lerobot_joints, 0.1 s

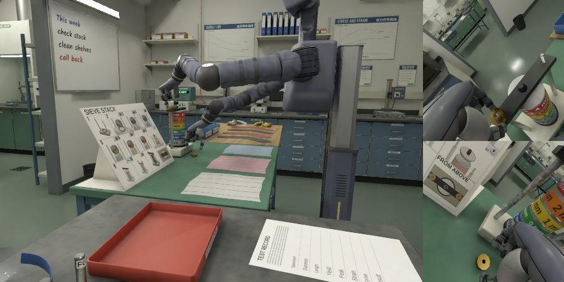R joints 63 20 -87 97 -153 79 -98, 543 -4 872, 0 0 -100, 100 0 0, 31, tips 15 15 124, 15 78 125, 6 44 75, -10 40 66, -21 39 59. L joints 79 19 -70 81 54 -76 39, 652 21 1069, 0 0 -100, -94 33 0, 14, tips 20 -27 124, 15 -67 125, 7 -45 63, -10 -43 56, -22 -42 51. Torso joints 742. Base. Camera 118 1311 1150, 25 -95 -18, -97 -25 1
{"right_j1.pos": 62.6, "right_j2.pos": 19.6, "right_j3.pos": -87.3, "right_j4.pos": 96.6, "right_j5.pos": -152.9, "right_j6.pos": 79.5, "right_j7.pos": -97.8, "right_grip.pos": 32, "right_thumb_x.pos": 15.2, "right_thumb_y.pos": 15.0, "right_thumb_z.pos": 124.0, "right_index_x.pos": 15.2, "right_index_y.pos": 78.4, "right_index_z.pos": 125.2, "right_middle_x.pos": 5.9, "right_middle_y.pos": 43.7, "right_middle_z.pos": 74.6, "right_ring_x.pos": -9.7, "right_ring_y.pos": 39.9, "right_ring_z.pos": 66.4, "right_little_x.pos": -21.2, "right_little_y.pos": 38.7, "right_little_z.pos": 59.2, "left_j1.pos": 79.4, "left_j2.pos": 19.0, "left_j3.pos": -69.5, "left_j4.pos": 80.9, "left_j5.pos": 53.9, "left_j6.pos": -75.9, "left_j7.pos": 38.7, "left_grip.pos": 15, "left_thumb_x.pos": 19.8, "left_thumb_y.pos": -26.8, "left_thumb_z.pos": 124.2, "left_index_x.pos": 14.7, "left_index_y.pos": -67.0, "left_index_z.pos": 125.2, "left_middle_x.pos": 6.7, "left_middle_y.pos": -45.1, "left_middle_z.pos": 62.7, "left_ring_x.pos": -10.1, "left_ring_y.pos": -43.2, "left_ring_z.pos": 55.6, "left_little_x.pos": -22.0, "left_little_y.pos": -41.7, "left_little_z.pos": 50.7, "t1.pos": 741.5, "forward.pos": 0.0, "left.pos": 0.0, "turn_left.pos": 0.0}

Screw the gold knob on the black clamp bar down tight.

{"right_j1.pos": 62.6, "right_j2.pos": 19.6, "right_j3.pos": -87.3, "right_j4.pos": 96.7, "right_j5.pos": -153.0, "right_j6.pos": 79.5, "right_j7.pos": -97.8, "right_grip.pos": 32, "right_thumb_x.pos": 15.4, "right_thumb_y.pos": 14.9, "right_thumb_z.pos": 124.0, "right_index_x.pos": 15.2, "right_index_y.pos": 78.1, "right_index_z.pos": 124.9, "right_middle_x.pos": 5.9, "right_middle_y.pos": 43.7, "right_middle_z.pos": 74.5, "right_ring_x.pos": -10.6, "right_ring_y.pos": 40.1, "right_ring_z.pos": 66.0, "right_little_x.pos": -21.0, "right_little_y.pos": 38.7, "right_little_z.pos": 59.0, "left_j1.pos": 78.8, "left_j2.pos": 20.0, "left_j3.pos": -68.3, "left_j4.pos": 80.2, "left_j5.pos": 58.1, "left_j6.pos": -72.8, "left_j7.pos": 29.8, "left_grip.pos": 0, "left_thumb_x.pos": 13.6, "left_thumb_y.pos": -37.6, "left_thumb_z.pos": 121.2, "left_index_x.pos": 17.1, "left_index_y.pos": -53.6, "left_index_z.pos": 121.6, "left_middle_x.pos": 6.7, "left_middle_y.pos": -44.6, "left_middle_z.pos": 63.1, "left_ring_x.pos": -10.2, "left_ring_y.pos": -43.5, "left_ring_z.pos": 55.5, "left_little_x.pos": -21.6, "left_little_y.pos": -41.7, "left_little_z.pos": 50.6, "t1.pos": 741.6, "forward.pos": 0.0, "left.pos": 0.0, "turn_left.pos": 0.0}
